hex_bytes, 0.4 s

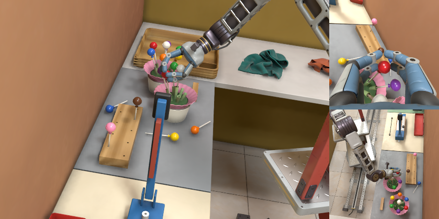R 84 669 1223, -74 56 -36, -66 -54 52, 2, tips 18 -11 143, 18 8 143, -18 21 146, -18 -21 146. Base. Camera 896, 6 56 83, 99 -11 0

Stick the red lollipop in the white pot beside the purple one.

79A7BA826800800800FD1800800800800800800800800800800800800800800800
